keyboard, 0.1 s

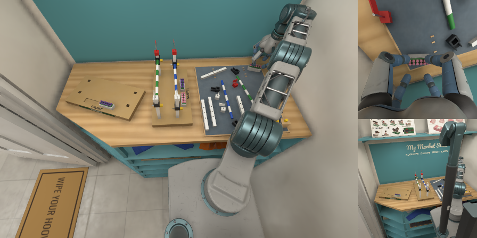R 450 600 721, -3 99 13, -48 -13 87, 56, tips 0 -37 158, 37 0 158, 0 38 158, -38 0 157. Base. Camera 673, 0 87 50, 100 0 0

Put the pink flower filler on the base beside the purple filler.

> f3 x1
